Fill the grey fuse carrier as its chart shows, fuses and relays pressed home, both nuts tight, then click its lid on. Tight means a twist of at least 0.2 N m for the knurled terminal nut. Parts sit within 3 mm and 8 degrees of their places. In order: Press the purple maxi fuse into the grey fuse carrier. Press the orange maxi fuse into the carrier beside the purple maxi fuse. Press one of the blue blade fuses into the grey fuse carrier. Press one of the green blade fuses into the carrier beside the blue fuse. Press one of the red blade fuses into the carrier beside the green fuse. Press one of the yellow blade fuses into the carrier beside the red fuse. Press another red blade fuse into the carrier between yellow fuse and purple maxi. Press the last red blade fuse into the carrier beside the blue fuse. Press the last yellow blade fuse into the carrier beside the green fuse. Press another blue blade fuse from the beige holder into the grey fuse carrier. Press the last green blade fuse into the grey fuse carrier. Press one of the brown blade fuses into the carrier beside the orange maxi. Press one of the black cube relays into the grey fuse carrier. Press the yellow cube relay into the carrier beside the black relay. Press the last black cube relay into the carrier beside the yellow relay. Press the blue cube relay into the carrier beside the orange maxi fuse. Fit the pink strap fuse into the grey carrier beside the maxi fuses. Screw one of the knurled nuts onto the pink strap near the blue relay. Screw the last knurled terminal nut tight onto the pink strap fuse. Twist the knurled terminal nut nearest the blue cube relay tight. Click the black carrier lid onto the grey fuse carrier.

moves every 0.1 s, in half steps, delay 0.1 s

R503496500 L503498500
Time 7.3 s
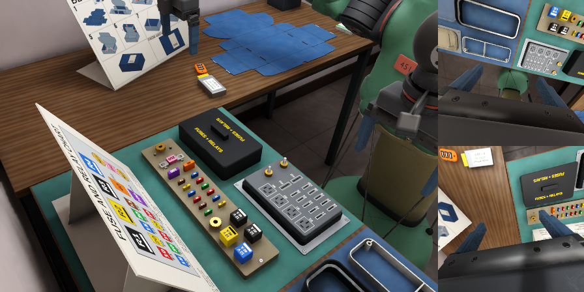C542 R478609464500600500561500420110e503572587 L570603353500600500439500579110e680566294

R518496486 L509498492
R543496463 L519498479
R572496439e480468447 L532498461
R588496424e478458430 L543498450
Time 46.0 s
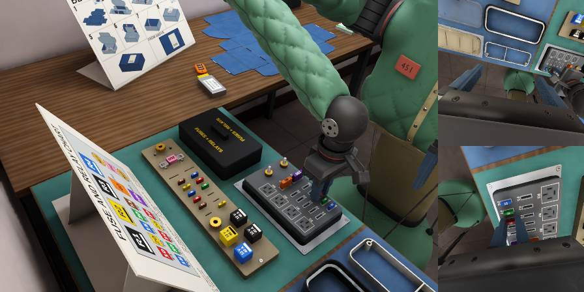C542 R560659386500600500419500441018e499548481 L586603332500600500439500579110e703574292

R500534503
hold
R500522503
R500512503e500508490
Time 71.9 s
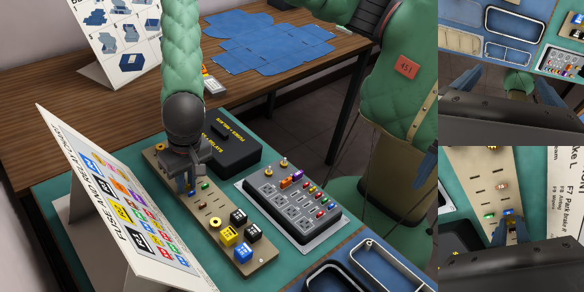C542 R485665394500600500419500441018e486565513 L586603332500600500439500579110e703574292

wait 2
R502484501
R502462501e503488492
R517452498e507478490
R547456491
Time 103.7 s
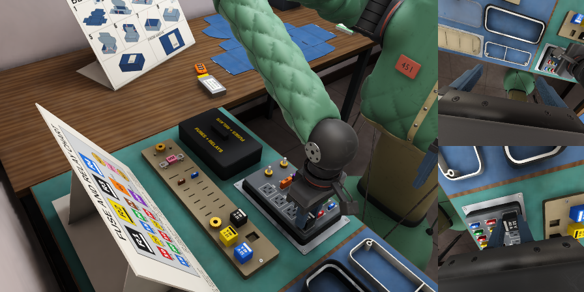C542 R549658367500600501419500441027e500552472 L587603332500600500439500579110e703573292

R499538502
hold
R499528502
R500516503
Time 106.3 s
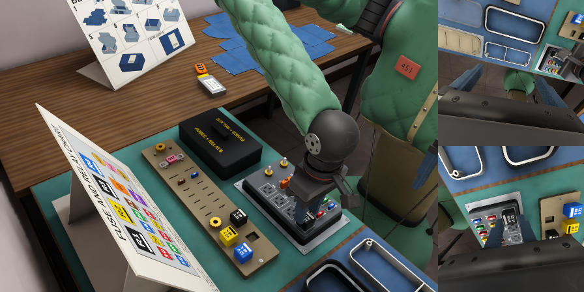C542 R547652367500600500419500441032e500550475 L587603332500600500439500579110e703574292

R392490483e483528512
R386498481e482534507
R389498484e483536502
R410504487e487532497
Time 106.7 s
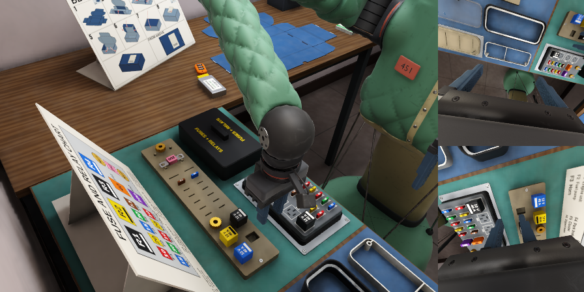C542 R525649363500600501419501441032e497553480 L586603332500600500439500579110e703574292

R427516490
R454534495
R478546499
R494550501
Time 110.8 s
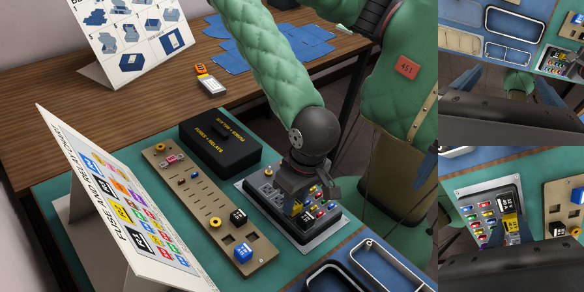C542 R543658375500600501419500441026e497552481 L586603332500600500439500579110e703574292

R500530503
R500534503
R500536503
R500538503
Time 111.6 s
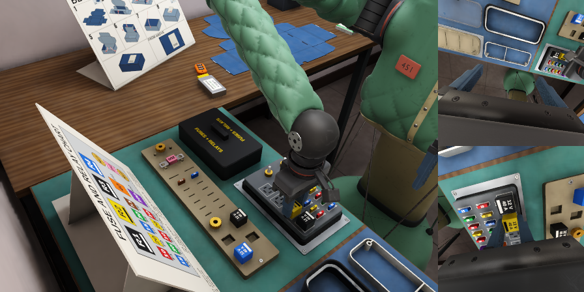C542 R543659375500600500419500441026e496553480 L586603332500600500439500579110e702574292

R500498503e502502491
hold
hold
hold
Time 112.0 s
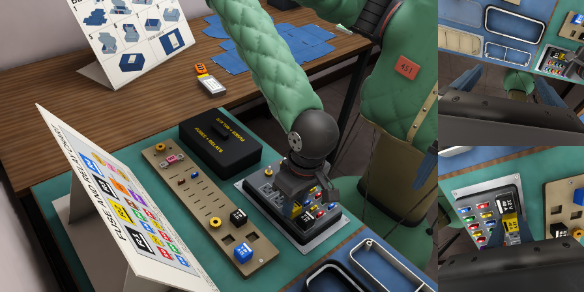C542 R543659375500600501419500441026e497553481 L586603332500600500439500579110e703574292

R500498503500500500510
R500498503500500500506
hold
hold
hold
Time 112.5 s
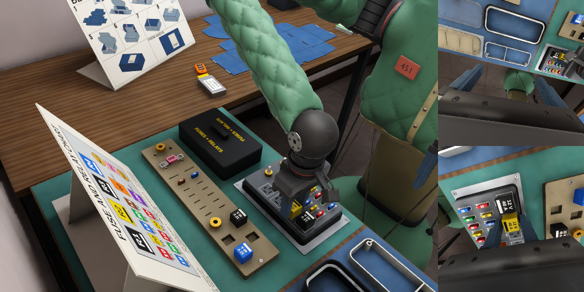C542 R543659375500600501419500441036e497552481 L586603332500600500439500579110e703574292

hold
R502494501
R502472501
R494450501
R466444499
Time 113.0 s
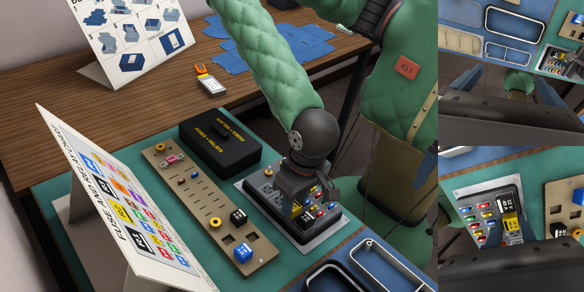C542 R543657375500600501419500441032e497551481 L586603332500600500439500579110e703574292

R434450497e492500524
R408468492e487512523
R397490490e483528515
R406512491e482536507
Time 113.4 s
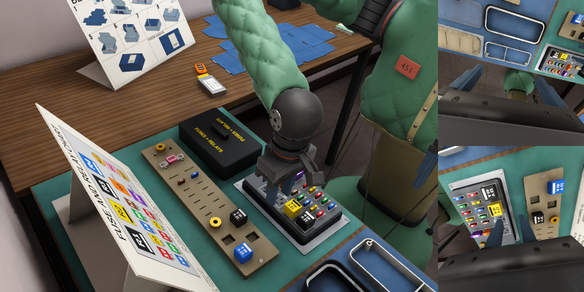C542 R531647373500600500419500441032e496550488 L586603332500600500439500579110e703574292

R426526494e485536496
R458542498e487538487
R482550501e489538482
R496550502e491534478
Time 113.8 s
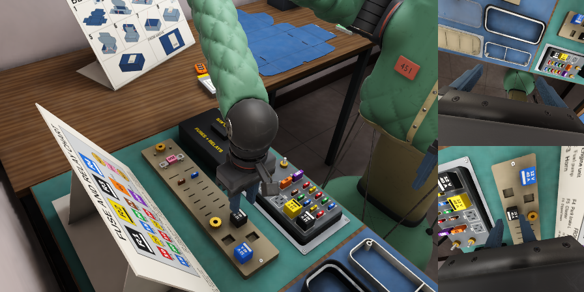C542 R515653372500600501419501441032e493556489 L586603332500600500439500579110e703574292

R500544503e493532480
R500530503e495526484
R500514503e497518488
hold
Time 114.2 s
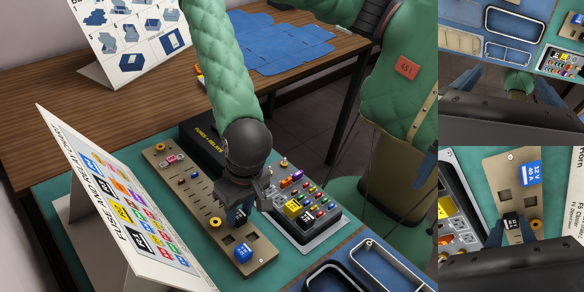C542 R514663372500600501419500441032e492561487 L586603332500600500439500579110e703574292

hold
R502498501
hold
hold
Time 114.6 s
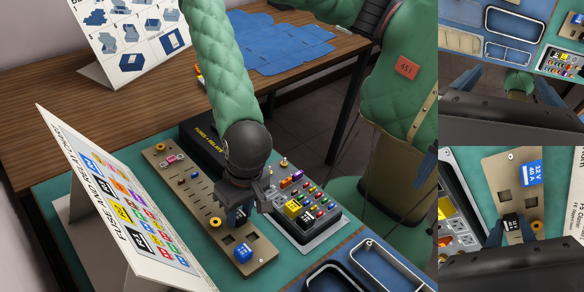C542 R514663372500600501419500441032e492561487 L586603332500600500439500579110e703574292

hold
R500498503498500499485
hold
hold
R500496503
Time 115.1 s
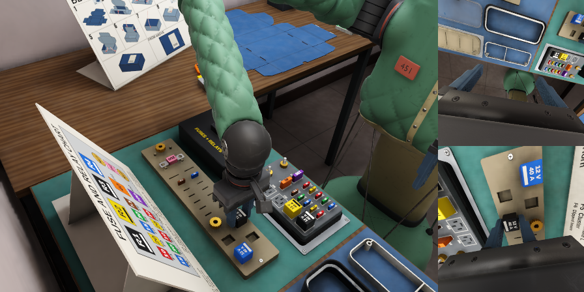C542 R514663372500600500419500441027e491561487 L586603332500600500439500579110e703574292

hold
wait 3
R500484503
R500464503
R526452515
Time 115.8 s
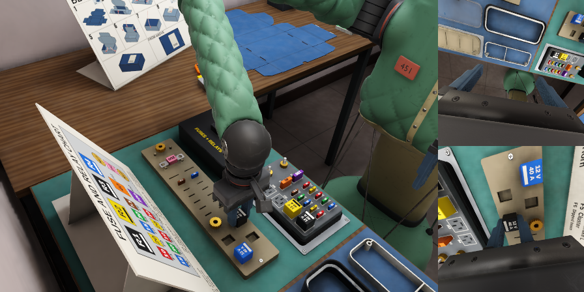C542 R514663372500600500419500441026e491561488 L586603332500600500439500579110e703574292

R573458536e511468506
R602470550
R609484555502500501500
R578498542
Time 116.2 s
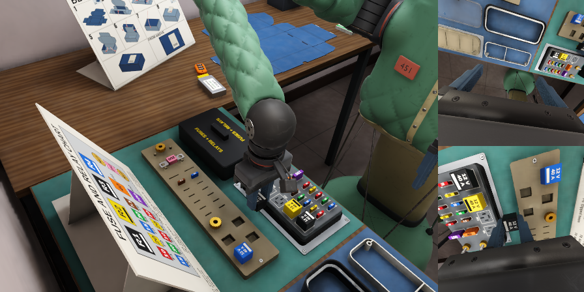C542 R527654378500600500419500441026e494553491 L586603332500600500439500579110e703574292

R537506521
R506506505
hold
hold
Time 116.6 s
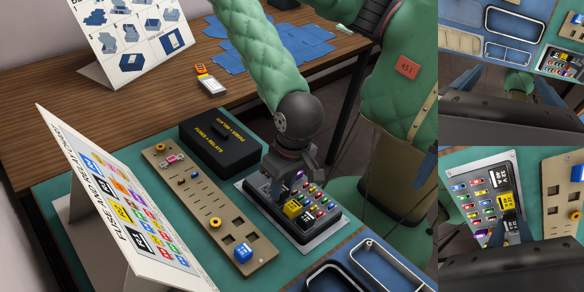C542 R537655383500600501419500441026e494552491 L586603332500600500439500579110e703574292

hold
hold
hold
R502500501
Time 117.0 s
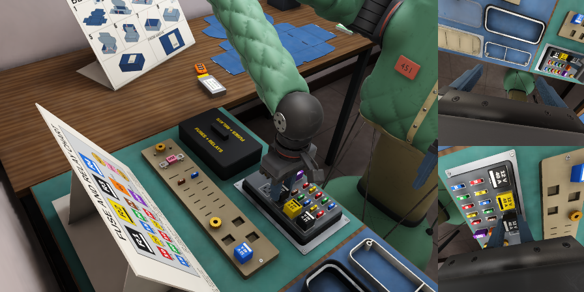C542 R537655383500600501419500441026e494552491 L587603332500600500439500579110e703574292

R502504501
R500508503
R500514503e497512488
R500520503e497516485
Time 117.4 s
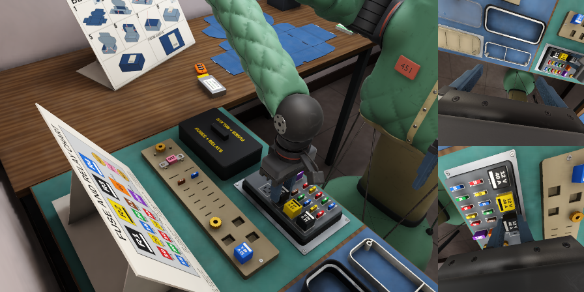C542 R537657383500600501419500441026e494552491 L586603332500600500439500579110e703574292

R500524503e497518485
R500530503e495524484
R500536503e493526482
R500536503
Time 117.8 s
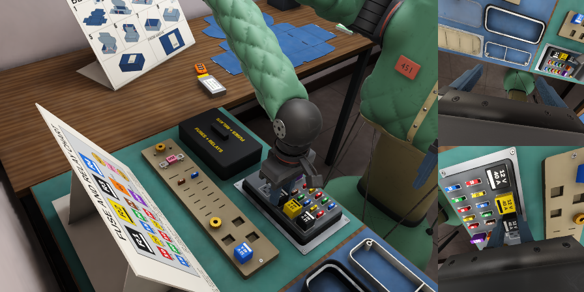C542 R537659383500600500419500441027e494553490 L587603332500600500439500579110e703574292

hold
R500528503
R500516503
R500506503
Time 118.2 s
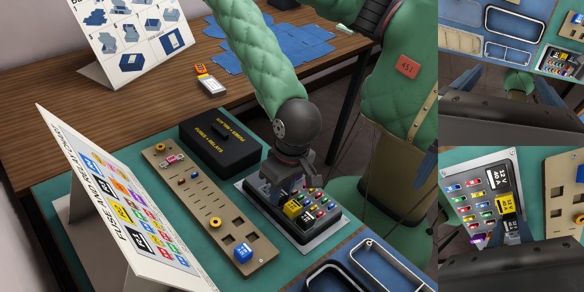C542 R537659383500600500419500441026e494553490 L587603332500600500439500579110e702574292

R500500503
R500498503
hold
hold
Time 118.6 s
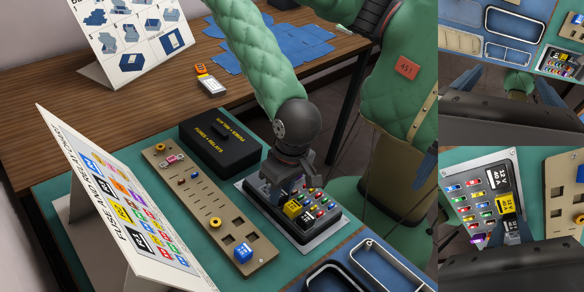C542 R537659383500600500419500441026e494553490 L586603332500600500439500579110e703574292

hold
R502498501500500500510
R502498501500500500506
hold
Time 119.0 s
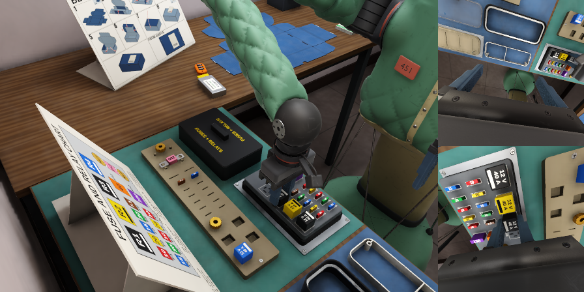C542 R537659383500600500419500441026e494553490 L586603332500600500439500579110e703574292

R500498503
hold
hold
R500494503
R500474503
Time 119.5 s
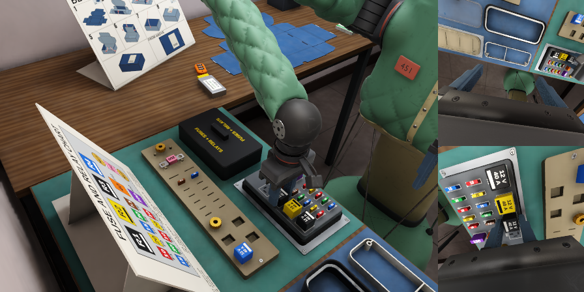C542 R537659383500600500419500441032e494553490 L586603332500600500439500579110e703574292

R498452499
R483448477e507488490
R466456452e507498470
R449474428e506516449
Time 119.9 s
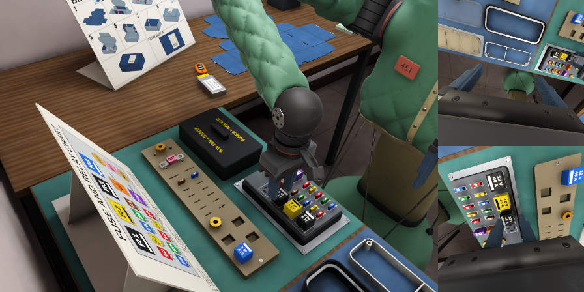C542 R535650379500600500419500441032e495550491 L587603332500600500439500579110e703574292

R439492416e504530435
R437498412e506536429
R442500418e507536432
R453508434e507538435
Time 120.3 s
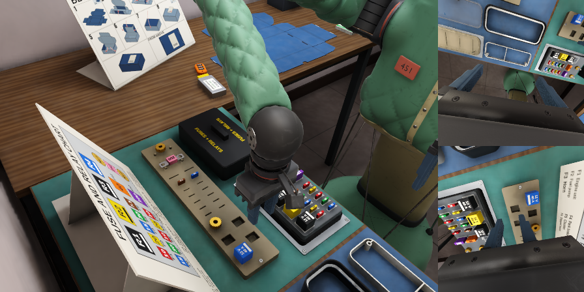C542 R522649361501600501419501441032e497553480 L586603332500600500439500579110e703574292

R463518449e504538445
R477536470e502538458
R490546487
R497550498
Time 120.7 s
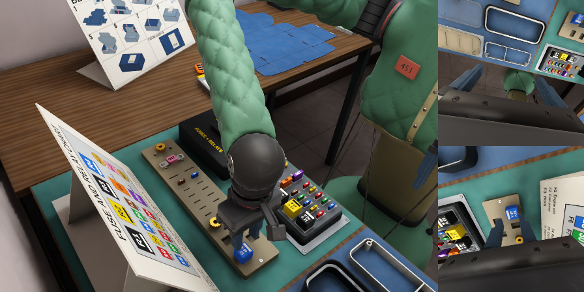C542 R515655351500600501419501441032e498559471 L586603332500600500439500579110e703574292

R499542502
R500528503
R500514503
hold
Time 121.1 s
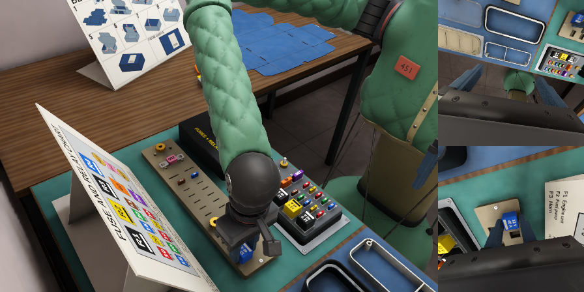C542 R515663351500600501419500441032e497564469 L586603332500600500439500579110e703574292

hold
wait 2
R500496503500500500485
hold
hold
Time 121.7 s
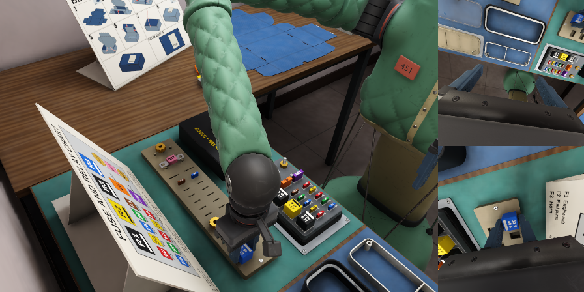C542 R515663351500600501419500441027e497564468 L586603332500600500439500579110e703574292

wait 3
R502494501
R502470501
R502446507
R511428531
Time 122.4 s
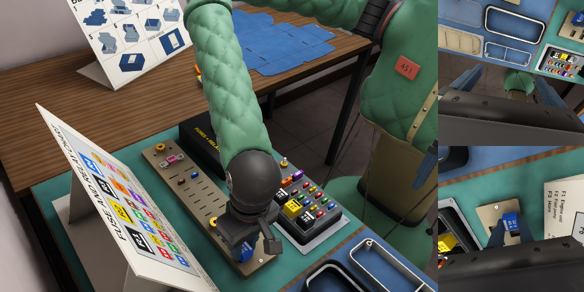C542 R515660351500600501419500441026e497563469 L586603332500600500439500579110e703574292

R524432558e496466545
R533446583e494462561
R539470597e488474569
R540488603e487486570
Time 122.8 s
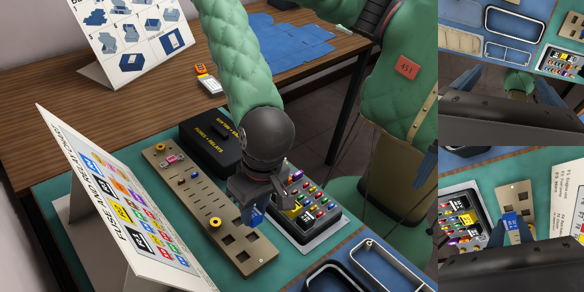C542 R520647364499600500419500441026e496554480 L587603332500600500439500579110e703574292

R539498600e487492566
R538512595e488498559
R533524583
R524534561
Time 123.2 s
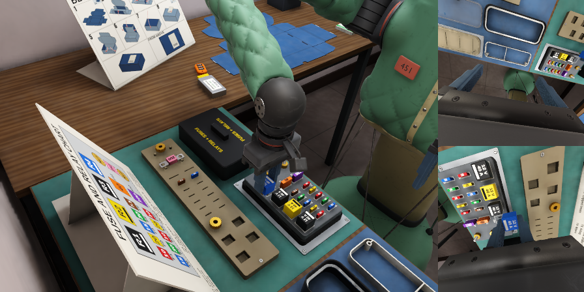C542 R529649384500600500419500441026e494550496 L586603332500600500439500579110e703574292

R514532538
R507522518
R502512507
R502504504
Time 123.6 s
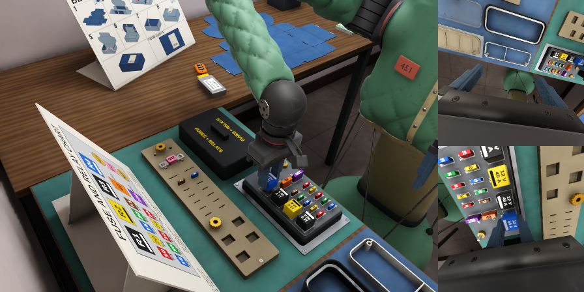C542 R531655391500600501419500441026e492552501 L586603332500600500439500579110e703574292

hold
hold
hold
R499500502
R499502502
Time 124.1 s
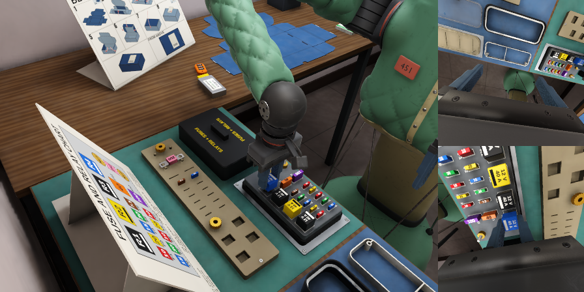C542 R531655391500600501419500441026e492552501 L586603332500600500439500579110e703574292

R500508503
R502514504
R500520503
R500524503
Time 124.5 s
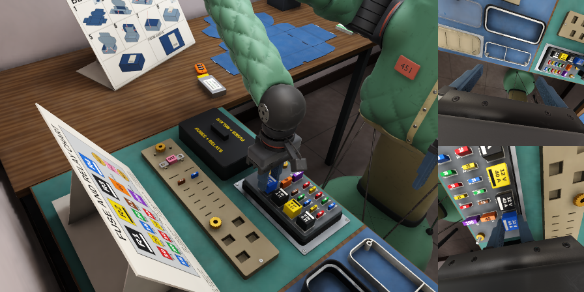C542 R531657391500600501419500441026e492553501 L586603332500600500439500579110e703574292

R500530503e495516484
R500534503
R500538503
hold
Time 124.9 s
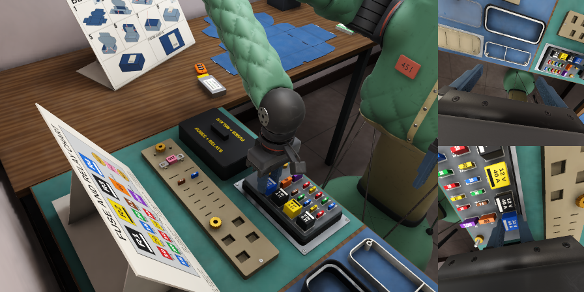C542 R531659391500600500419500441026e492554500 L587603332500600500439500579110e703574292

R500528503
R500518503
R500508503
R500500503
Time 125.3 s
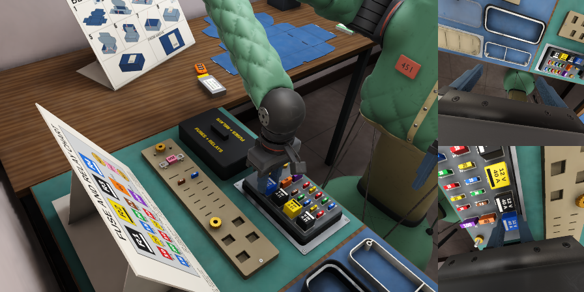C542 R531659391500600500419500441026e492554500 L586603332500600500439500579110e702574292

R500498503
hold
hold
hold
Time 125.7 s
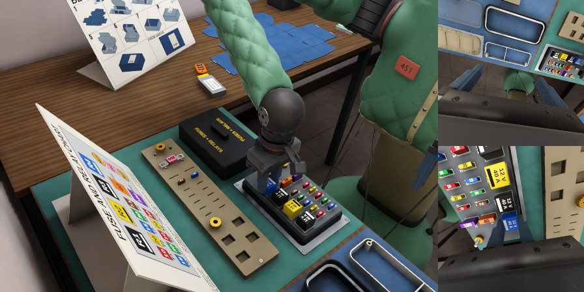C542 R531659391500600501419500441026e492554500 L586603332500600500439500579110e703574292

R500498503500500500510
R500498503500500500504
hold
hold
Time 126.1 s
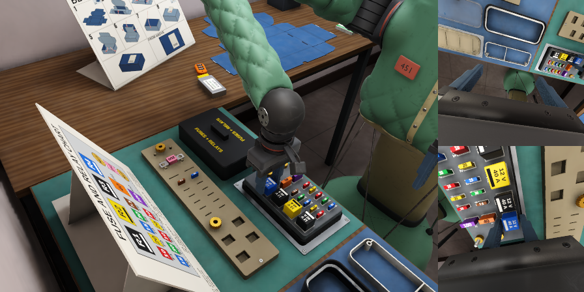C542 R531659391500600501419500441036e491554500 L586603332500600500439500579110e703574292

hold
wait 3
R500494503
R500474503
R496454505498496499500e504486511
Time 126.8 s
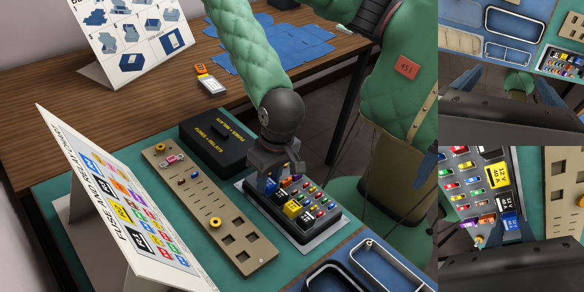C542 R531659391500600501419500441030e492554500 L586603332500600500439500579110e703574292

R476448512498480499500e499492527
R452456524500462500500
R425474536500444500500
R410492542500432500500
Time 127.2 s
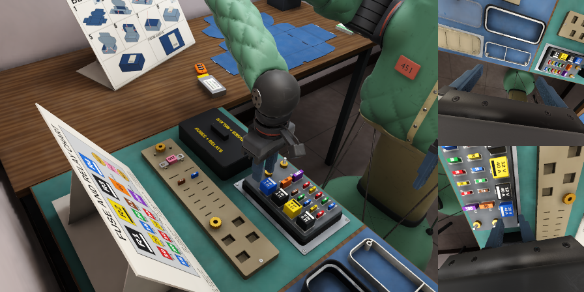C542 R526649393500600500429500430030e492552508 L587603332500600500439500579110e703574292

R407500542500426500500e481544558
R406500544500424500500e485540556
R407496542500426500500e487540553
R409500544499426502500e489540547
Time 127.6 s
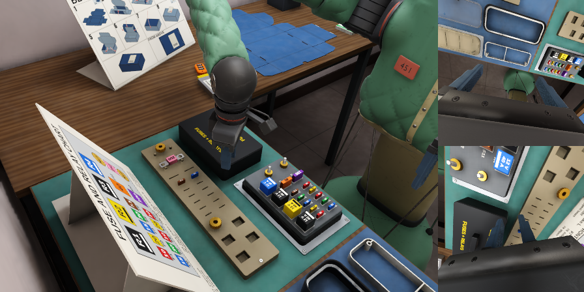C542 R506649402500600500474500403030e488560523 L586603332500600500439500579110e703574292

R409512544499426502500e490542540
R409524544500428500500e489546534
R417540540500434500500e489548524
R430550532499444502500
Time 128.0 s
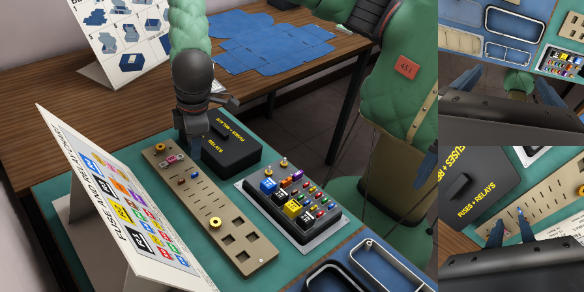C542 R486651411500600500528500404030e486568535 L586603332500600500439500579110e703574292

R448550526500458503500
R468544516502472501500
R487528507500486500500
R498512503
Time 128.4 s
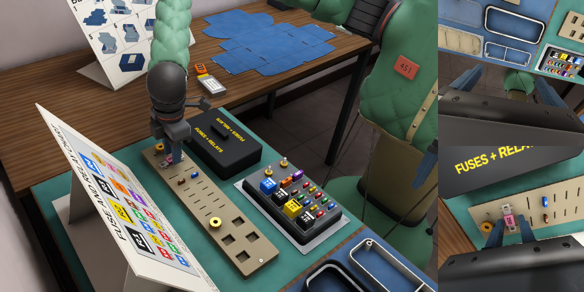C542 R474662416500600500557500418030e484576539 L586603332500600500439500579110e703574292

hold
R502498501
hold
hold
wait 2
